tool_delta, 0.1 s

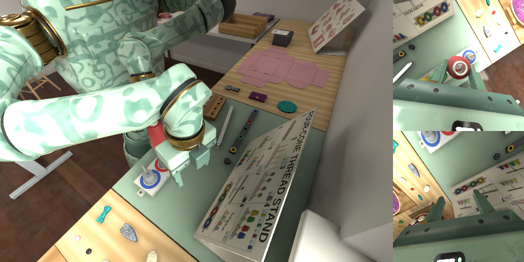R -32 362 200, 1 100 0, 75 -1 66, 68. L -148 381 360, 9 89 -44, -98 0 -20, 47. Base. Camera 604, -4 75 66, 100 6 0

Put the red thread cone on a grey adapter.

R500501500 L496508509499501500492
